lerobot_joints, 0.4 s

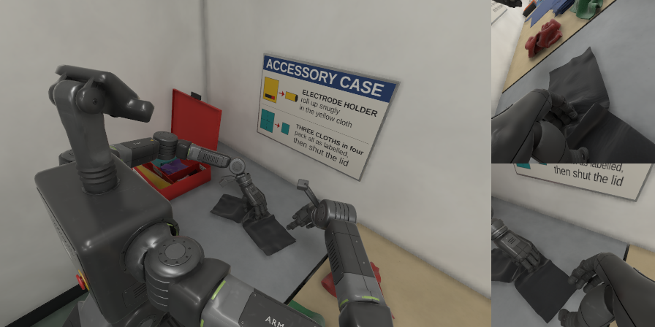R joints 86 79 -81 116 98 -52 41, 428 -252 993, -18 52 -84, 98 12 -14, 40, tips 15 20 124, 21 74 126, 4 74 125, -13 75 122, -28 77 109. L joints 79 19 -94 74 106 -49 -46, 498 -28 816, 0 0 -100, -1 100 0, 45, tips 15 -17 124, 21 -77 125, 4 -77 125, -13 -77 122, -27 -80 110. Torso joints 278. Base. Camera -89 -469 1559, 64 53 -55, 67 -74 5
{"right_j1.pos": 86.2, "right_j2.pos": 79.2, "right_j3.pos": -81.0, "right_j4.pos": 116.4, "right_j5.pos": 98.0, "right_j6.pos": -52.1, "right_j7.pos": 40.6, "right_grip.pos": 41, "right_thumb_x.pos": 14.6, "right_thumb_y.pos": 19.6, "right_thumb_z.pos": 124.4, "right_index_x.pos": 20.9, "right_index_y.pos": 74.4, "right_index_z.pos": 125.6, "right_middle_x.pos": 3.9, "right_middle_y.pos": 74.4, "right_middle_z.pos": 125.2, "right_ring_x.pos": -12.5, "right_ring_y.pos": 74.5, "right_ring_z.pos": 121.8, "right_little_x.pos": -27.6, "right_little_y.pos": 76.7, "right_little_z.pos": 109.2, "left_j1.pos": 78.8, "left_j2.pos": 19.4, "left_j3.pos": -93.8, "left_j4.pos": 73.8, "left_j5.pos": 105.9, "left_j6.pos": -49.0, "left_j7.pos": -46.0, "left_grip.pos": 47, "left_thumb_x.pos": 14.9, "left_thumb_y.pos": -16.9, "left_thumb_z.pos": 124.3, "left_index_x.pos": 21.1, "left_index_y.pos": -76.5, "left_index_z.pos": 125.3, "left_middle_x.pos": 3.9, "left_middle_y.pos": -76.6, "left_middle_z.pos": 125.3, "left_ring_x.pos": -12.6, "left_ring_y.pos": -77.4, "left_ring_z.pos": 121.7, "left_little_x.pos": -27.4, "left_little_y.pos": -79.7, "left_little_z.pos": 109.6, "t1.pos": 277.5, "forward.pos": 0.0, "left.pos": 0.0, "turn_left.pos": 0.0}

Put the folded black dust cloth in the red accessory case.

{"right_j1.pos": 86.2, "right_j2.pos": 79.2, "right_j3.pos": -81.0, "right_j4.pos": 116.2, "right_j5.pos": 98.1, "right_j6.pos": -52.1, "right_j7.pos": 40.6, "right_grip.pos": 41, "right_thumb_x.pos": 14.7, "right_thumb_y.pos": 19.4, "right_thumb_z.pos": 124.4, "right_index_x.pos": 20.9, "right_index_y.pos": 73.7, "right_index_z.pos": 125.5, "right_middle_x.pos": 3.9, "right_middle_y.pos": 74.0, "right_middle_z.pos": 125.1, "right_ring_x.pos": -12.5, "right_ring_y.pos": 74.7, "right_ring_z.pos": 121.9, "right_little_x.pos": -27.5, "right_little_y.pos": 76.4, "right_little_z.pos": 109.1, "left_j1.pos": 78.4, "left_j2.pos": 19.1, "left_j3.pos": -93.8, "left_j4.pos": 73.2, "left_j5.pos": 105.8, "left_j6.pos": -48.9, "left_j7.pos": -46.4, "left_grip.pos": 46, "left_thumb_x.pos": 15.0, "left_thumb_y.pos": -18.3, "left_thumb_z.pos": 124.3, "left_index_x.pos": 21.1, "left_index_y.pos": -77.2, "left_index_z.pos": 125.2, "left_middle_x.pos": 4.0, "left_middle_y.pos": -77.3, "left_middle_z.pos": 125.3, "left_ring_x.pos": -12.6, "left_ring_y.pos": -76.4, "left_ring_z.pos": 121.7, "left_little_x.pos": -27.4, "left_little_y.pos": -79.9, "left_little_z.pos": 109.6, "t1.pos": 277.4, "forward.pos": 0.2, "left.pos": 0.1, "turn_left.pos": 0.0}
